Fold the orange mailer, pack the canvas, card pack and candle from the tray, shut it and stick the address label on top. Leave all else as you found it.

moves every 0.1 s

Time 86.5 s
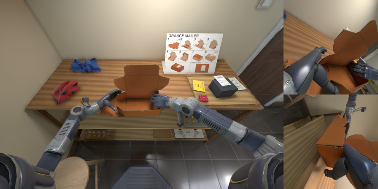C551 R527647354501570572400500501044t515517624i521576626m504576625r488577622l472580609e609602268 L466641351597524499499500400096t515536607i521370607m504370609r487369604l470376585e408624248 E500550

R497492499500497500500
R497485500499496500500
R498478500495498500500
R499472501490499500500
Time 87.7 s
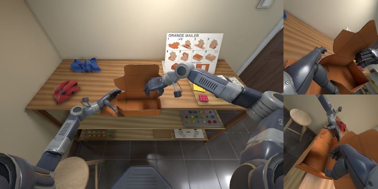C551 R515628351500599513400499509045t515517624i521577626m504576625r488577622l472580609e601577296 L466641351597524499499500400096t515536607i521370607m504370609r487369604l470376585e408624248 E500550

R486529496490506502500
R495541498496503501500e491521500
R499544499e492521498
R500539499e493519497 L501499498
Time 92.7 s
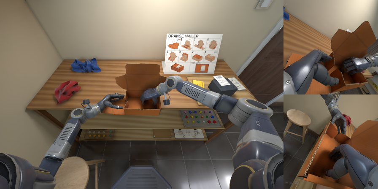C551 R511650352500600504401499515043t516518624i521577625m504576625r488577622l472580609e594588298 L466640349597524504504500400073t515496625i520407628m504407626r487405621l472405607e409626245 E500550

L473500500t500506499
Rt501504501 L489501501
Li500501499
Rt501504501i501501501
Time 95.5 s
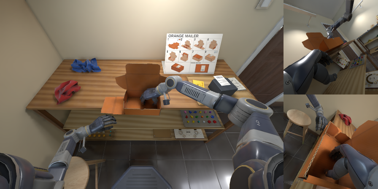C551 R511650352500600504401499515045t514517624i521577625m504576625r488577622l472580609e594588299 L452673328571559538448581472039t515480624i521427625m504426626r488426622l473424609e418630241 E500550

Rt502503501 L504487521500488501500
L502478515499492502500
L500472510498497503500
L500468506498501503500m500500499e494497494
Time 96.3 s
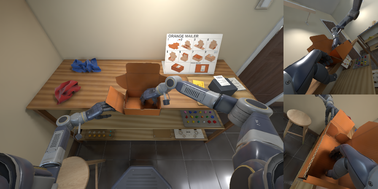C551 R511650352500600504401499515045t515516625i521576626m504576625r488577622l472580609e594588299 L453647336567566534441575470038t515480624i521427625m504427625r488426622l473424609e415628239 E500550

L502461507498507504500m499498501e471485513
R503520497 L503461507498507505500m499498501e472483515
Ri500502500 L507463508498508506500e473481521
L513465510498510506500m501500500e473478529
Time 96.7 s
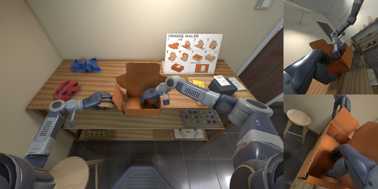C551 R511650352500600505401499515044t514517625i521576626m504576625r488577622l472580609e594588299 L455631338564573524432569475039t515480624i521427625m503426626r488426622l473424609e402621246 E500550

Rt503503500 L522471513497512507500i500499500
L527478514497513508500
L519488510499508505500
L507496505500503502500
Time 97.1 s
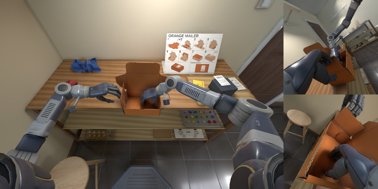C551 R511650352500600504401499515045t515517624i521577625m504576625r488577622l472580609e594588298 L463623342560579513423562484039t515480624i521427625m504426625r488426622l473424609e395611261 E500550

L501501501
Lm499500500
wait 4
Rt503503501
hold
hold
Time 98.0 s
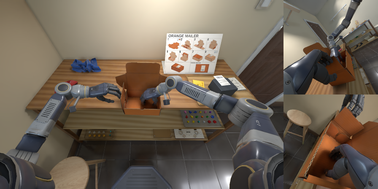C551 R511650352500600504401499515044t515517624i521577625m504576625r488577622l472580609e594588299 L463623342560579513423562485039t515480624i521427625m504426625r488426622l473424609e395611262 E500550

L513504507499503503500
L525508513499506506500
Rt504503501 L528512516499508509500e504484535
L523516516499507511500i500499501e504482535
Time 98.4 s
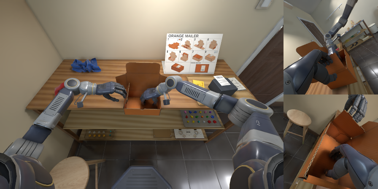C551 R511650352500600504401499515044t515517624i521577625m504576625r488577622l472580609e594588299 L471626346555583507417555490038t515480624i521428625m504426625r488426622l473424609e396607272 E500550

L517517514500505514500i500498501e503483528
L511516511502502516500i500497501e502484521
L507513510504500517500e499483515
L505511508506499516500e497484512
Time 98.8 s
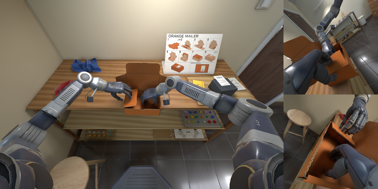C551 R511650352500600504401499515044t515517625i521577625m504576625r488577622l472580609e594588299 L475632350538592506408538495039t515480624i521425626m504426625r488426622l473424609e397600282 E500550

L505510507510500516500
Rt504502500 L504511507514501516500i499501500
L504511506515501515500i499502499
L504512506516501514500
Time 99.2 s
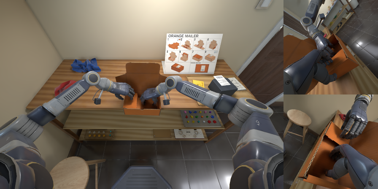C551 R511650352500600505401499515044t515517624i521577625m504576625r488577622l472580609e594588299 L476636353513596524401513500040t515480624i521424626m504426625r488426622l473424609e395595285 E500550

Rt504502501 L503513506518500511500i500502499
L501514507519500508500i500502500e495502493
L500514507520500505500i501503500
L500514507521500502500
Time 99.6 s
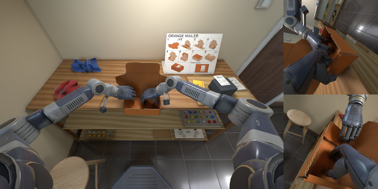C551 R511650352500600505401499515044t515517624i521577625m504576625r488577622l472580609e594588299 L477641357501586551400500502039t515480624i521425625m504426625r488426622l473424609e394595283 E500550

L500514507521500500500
L500513506520500499500i500503500
Rt504501501 L500509504513500500500
hold
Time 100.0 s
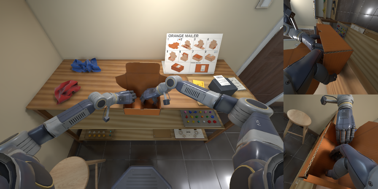C551 R511650352500600505401499515044t515517624i521577625m504576625r488577622l472580609e594588299 L477645359502570572400500503039t515480624i521426625m504426625r488426622l473424609e394604273 E500550

hold
hold
L499501502t500495500i500501500m500505500r500505500l500505500
Ri501500500 L498500502i500501500
Rt505501501 Lt500495500i500501500m500505500r500505500l500505500
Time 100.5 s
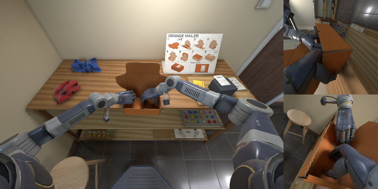C551 R511650352500600505401499515044t515517624i521577625m504576625r488577622l472580609e594588299 L477645359502569572400500503034t515477624i521426626m504430625r488430622l473428609e394604273 E500550

L498500501t500496500i500501500m500505500r500505500l500505500
L498500501t500496500m500505500r500505500l500505500
Rt504501501i499500500 L498500501t500496500m500501500r500505500l500505500
L497500501t500496500r500505500l500505500
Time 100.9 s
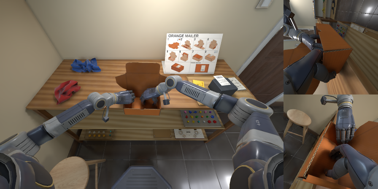C551 R511650352500600505401499515045t515517624i522577625m504576625r488577622l472580609e594588299 L476644359502569572400500503029t515472624i521425626m503432626r488436622l473433609e393604273 E500550

Lt500496500r500505500l500505500
L498500502t500496500r500505500l500505500
L498500502t500501500m501503499r500498500l499502500
L497499501t501488496i500509498m501506498r500497500l500495500
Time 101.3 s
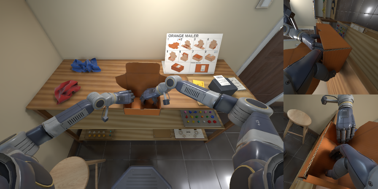C551 R511650352500600505401499515045t515517624i521577625m504576625r488577622l472580609e594588299 L475644360502569572400500503026t516469625i521425626m504431626r487438622l473439609e393603273 E500550

Lt502475490i499516496m501510496l500494500
L498500501t503467484i499520494m500512495
Rt504501501 L499500501t503472486i499516496m500511496
Lt502479491i500512497m500510497r500502499l500501500
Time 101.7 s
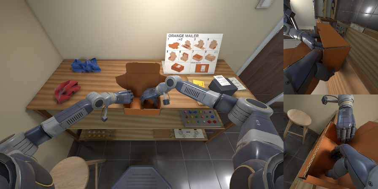C551 R511650352500600504401500515045t515517624i521577625m504576625r488577622l472580609e594588299 L474644360502569572400500503015t516462622i521430624m504434625r487436622l473433609e393603272 E500550

Li500513497
Lt502476489i500515496m501511496r500503499
Ri500500501 Lt502479491i500513497m501510496
Lt503474488i499516496m500511496
L499499501t503473487m500512496
Lt503472486i499518495m500513495r501504499l500501500
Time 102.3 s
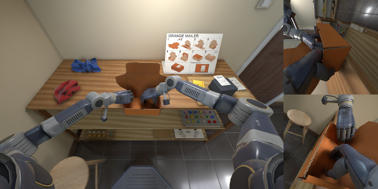C551 R511650352500600504401499515045t515516625i521576626m504576625r488577622l472580609e594588299 L474644360502569572400500503015t516463623i521430625m504434625r487438621l473434609e392603272 E500550

Ri499501500 L498499501
hold
L497498501
hold
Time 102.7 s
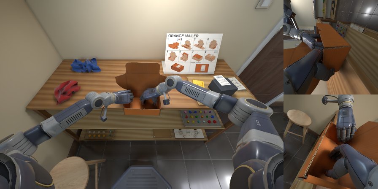C551 R511650352500600504401499515044t515517624i521577626m504576625r488577622l472580609e594588299 L474644359502570572400500503015t516462622i520431625m504434625r488438621l473435609e392602272 E500550

L497498501
Lt502473487m501513495r500505498l500501500
hold
hold
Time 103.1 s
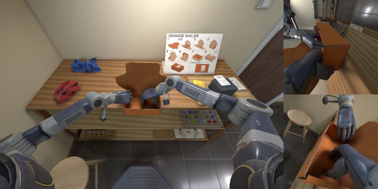C551 R511650352500600504401499515045t515517625i521576625m504576625r488577622l472580609e594588299 L473644360502569572400499503004t517457621i520438623m504438624r488439621l473436609e392602272 E500550

L503505500t501476488i500510497m500511496r500505498l499502500
L504512500
L504516499m500510497
L503521500t503474487i500508498m501509497r501504499e503504500
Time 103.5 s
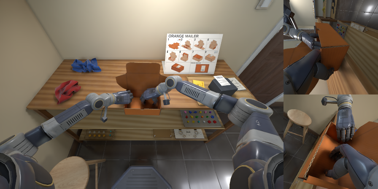C551 R511650352500600505401499515045t514516625i520576625m504576625r488577622l472580609e594588299 L474645360502568573400500502004t514458622i520440623m504439624r487439620l472438609e393604272 E500550

Rt506502500i501502500 L503524501t506473486i500510496r501502500
L502524501
L502526501
L502527502
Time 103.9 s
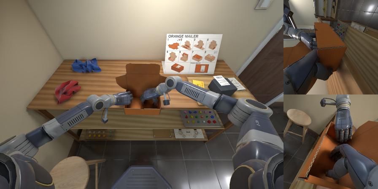C551 R511650353500600505401499515044t514517624i520577625m504576625r488577622l472580609e594589300 L474647361502568573400501501003t510459622i520440623m504440624r488439621l472438609e393604273 E500550

Ri501501501 L502527502
Rt507501501
Ri501500501
hold
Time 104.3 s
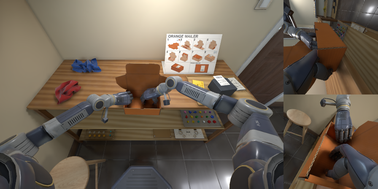C550 R511650353499600506401498515044t514517624i521577626m504576625r488577622l472580609e594589300 L474648361502570572400502501003t509459622i520441623m504440624r488439621l472438609e393604273 E500550

R502517499 L502524502t510474487i500508497m500508497r500503499
R502502498 L502519502501501502500t509477489i500507498m500507497
R501485498t507501501e506490500 L502513502501501501500t509479491i500505499m500506498r500502499
R500467501i501499500e508481502 L501507501t509480492
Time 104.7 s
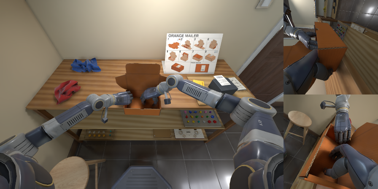C551 R511645351499600504401499514044t521518625i521578626m504576625r488577622l472580609e595587298 L474647359502570571400502501004t509459622i520440623m504440624r487439621l472438609e393604271 E500550

R501457501t496499500e506478504 L500501501501500500500t508481492i500504499m500505498
R502456499t495499499i500499499e506477503 L500501500t508482493r500501500
R505457498t495499499e508476501 L500501500t507483493
R516460496499502500500 L498500500501499500500i500504499
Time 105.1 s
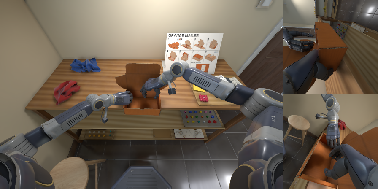C551 R512629350499600504401498515044t516518624i522576625m504576625r488577622l472580609e598577298 L473647359502570571400502501004t511459622i521440623m504439625r487438621l472438609e392604270 E500550

R529466494498504500500t499499500 L496499502501497500500t506484494r500502499
R541475493498505500500 L497499502t506483494i500506499m500507498l500502500
R549484493498506499500e526492474 Lt504490497i500503500m500505499r500501500
R552488496498510499500e525491472 Lt504488496i500504499m500506498
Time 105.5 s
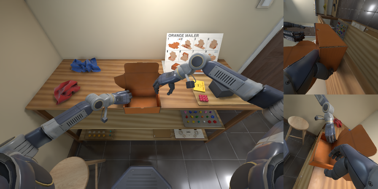C551 R531617348500600501403499524044t515517624i522576625m504576625r488577622l472580609e609572289 L472646360500570572400502498005t511459623i521439624m504439625r487438621l472439609e393604269 E500550

R552490499498513500500e523494470 Lt504485494i499505498l501502500
R551491503499518500500e521495469 Lt505482493i499506497m501507497r501502499
R548493505499520500500e516494474 Lt504483493l501501500
R530496504500513499500 Lt504482493i500507498m500508497l500502499
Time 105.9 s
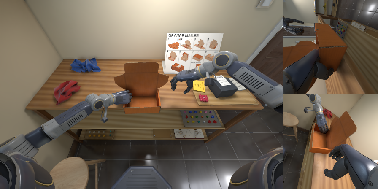C551 R551613349499600500411500546045t515517624i522576625m504576625r488577622l472580609e618569276 L472646360500570572400502498005t511459623i520439624m505439625r488439621l473439610e392604269 E500550

R510499501500505499500 Lm500508497
hold
R498500499 Ll501501500
hold
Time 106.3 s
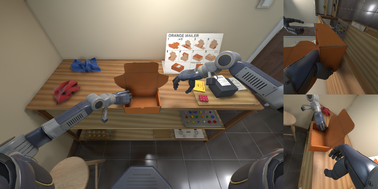C551 R553613349500600500413500550045t515517624i522576625m504576625r488577622l472580609e619568274 L472646360500570571400502498004t511459623i521440624m504440625r488439621l472439609e393604269 E500550

hold
Lt503489496i500503499m500506498r499500500
Lt503487496i500504499
Lt503485494i500505498m500507497r500501500
L499500499t502487495i500504498l500501500
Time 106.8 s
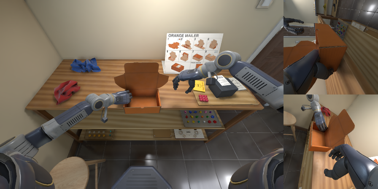C551 R553613349500600500413500550045t515517624i522576625m504576625r488577622l472580609e619568274 L472646360500570571400502498005t511459623i521439624m504440626r487438621l473439609e393604269 E500550

hold
hold
Lt502488495i499504499m500506497 B500498501
B501491504
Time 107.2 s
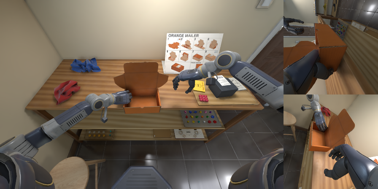C551 R553613349500600500413500550045t515517624i522576625m504576625r488577622l472580609e619568274 L472646360500570571400502498005t511459623i521439624m504440625r488439621l472439610e393604269 E500550

B503482509
R502501499 Lt502487495 B505472514
Lt503484494i500505498m501507497 B506462519
Lt503482493i500506498m501508497 B507454522
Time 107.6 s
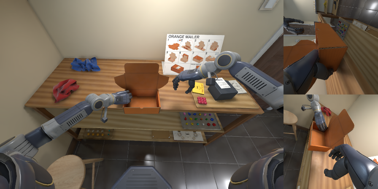C551 R554613349501600500413501549045t515517624i522576625m504576625r488577622l472580609e622569276 L473647360500570572400502498005t510460623i520440624m504440625r488439621l472439610e396604269 E500550

Lt503481492l501502499 B509448526
Lr500502500 B510443528
B511438531
Li500506498l500501500 B511435532
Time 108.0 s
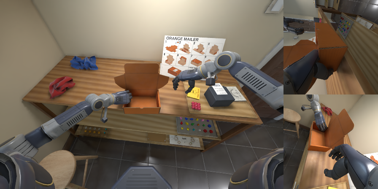C551 R553613349500600500413500550045t515517624i522576625m504576625r488577622l472580609e619568275 L472647360500570572400502498004t510459623i521440624m505440625r488439622l473439609e393604269 E500550

Lr500503499 B511434533
B511434533
B512435533
B511438531
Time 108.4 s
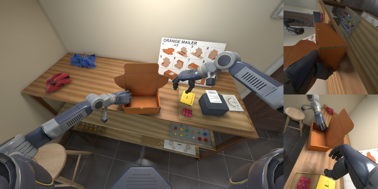C551 R553613349500600500413500550045t515517624i522576625m504576625r488577622l472580609e618568275 L472646360500570572400502498004t510459623i521440624m505440625r487439621l472439609e392604270 E500550

B510442529
B509447526
Lt502485494i500504499m500507497r500502500l501501500 B508454523
Lt502483493i500506499m500508497 B506462519
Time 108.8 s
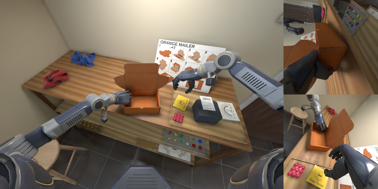C551 R553613349500600500413500550045t515517624i522576625m504576625r488577622l472580609e618568274 L472647360500570572400501498005t510459623i521440624m504440625r487439622l472439610e392604269 E500550

Lt502481492i500506498 B505470515
Lr501503499 B503479511
Lm500508496r501504499 B501489506
hold
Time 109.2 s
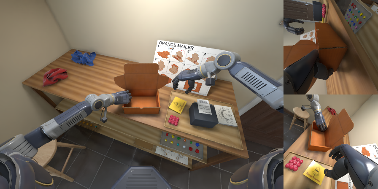C551 R552613349500600500413500549045t515517624i522576625m504576625r488577622l472580609e618568274 L471647360500570572400502498004t510459623i521440624m504440626r488439622l473439610e391604269 E500550

hold
hold
Lt501488495i499502499m500506497r500502499l500501500
hold
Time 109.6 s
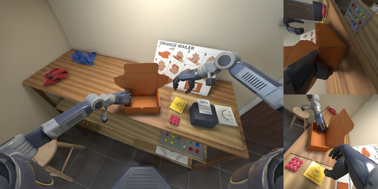C551 R553613349500600500413500549045t515517624i522576625m504576625r488577622l472580609e619568274 L472647360500570572400502498004t510459623i521440624m504440625r488440622l473439610e393604269 E500550

hold
Lt501486495i500503499
Lt502484494i500504499m501507497
Lt502482493i500506499m501508497
Lt502484494i500504499m501507497
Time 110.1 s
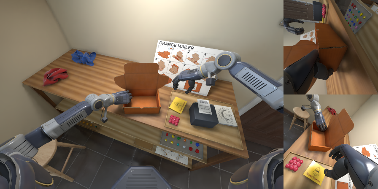C551 R553613349500600500413500550045t515517624i522576625m504576625r488577622l472580609e619568274 L472647360500570572400502498005t510460623i521440624m504440625r488439622l473439610e393604269 E500550

Lm500507497 E492499
E469498
Lt501484494 E442496
E423494
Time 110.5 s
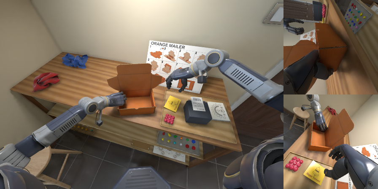C551 R540613354500600500408500540045t515517624i522576625m504576625r488577622l472580609e613569287 L458647356492570571401502488005t510460623i521440624m504440625r488439622l473439610e389604258 E494550

E427494
E450496
hold
hold
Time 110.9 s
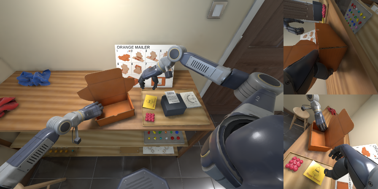C549 R508614360500600500401500516045t515517624i522576625m504576625r488577622l472580609e595569313 L428647342475570567407502463005t510460623i521440624m504440625r488439622l473439610e385605229 E479549

hold
hold
hold
hold
R524501502500512500500t500496500i499505500m500505500r500505500l500504500 L500501499t501488495i500503499m500506498l500501500
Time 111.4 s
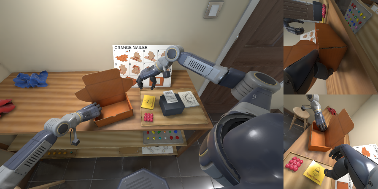C549 R507614360500600500401500517045t515517624i521577625m504577625r488577622l472580609e595569314 L427647341474570567407502462005t510460623i521440624m504440625r488439622l473439610e385605228 E479549

R548504505500524500500t500487500i499513500m500513500r500513500l501509500e531499467 L500502499t500496499i500501500m500502500r500501500
R559505506500529500500t500480500i500519500m500520500r500519500l501515497e534495460 Lt500501500i500499500m500499500r500499500l500499500
R558504506500529500500t500476499i500521500m500524500r500522500l500517494e529494460 L501500499t500502500i500498500m500498500r500498500l500498500
R556504506500529500500t500478495i500525494m500522497r500519497l499520490e524495461 L500489499t500503500i500496500m500497500r500496500l500497500
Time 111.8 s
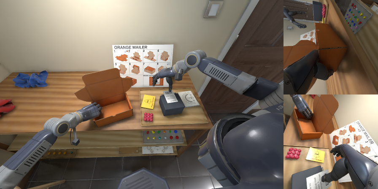C549 R529616363500600499415500552086t515497625i521597626m504597626r487597622l473595607e608567298 L427647341474570567407502462008t509462623i521439624m504438626r488438622l472438610e385605228 E479549

R555504506501528500500t500479491i500521490m500523490r500524490l498524483e519497463 L499475499t500503500i500495500m500496500r500495500l500495500
R556505506501528500500t500478487i500521486m500519488r500522487l498521482e515497466 L499468499t503513501i500490501m500492500r500492500l501492500
R556504506500528500500t499483489m500513491e512493470 L499467498500499499500t504513501i500493501l501492499
R556505506500529499500t500491493i500510492m500510493r500509493 L496468496499495495500t504510501i500497501l500494499
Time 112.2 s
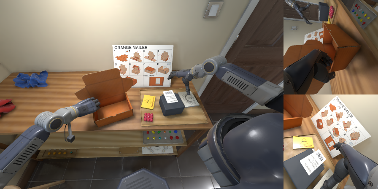C549 R553618366499600500444500583096t515469612i521624612m504622614r487624610l471620590e615566282 L427635341474570567408502462027t512473624i521429625m504431626r488430622l473430610e382601229 E479549

R555507506500528499500t500497496 L490471494498490490500
R549514505500525500500 L485480491497486485500t502502500
R540522504500521500500e502506489 L484488489497484483500
R523532502500512499500e500511496 L483492489497484482500
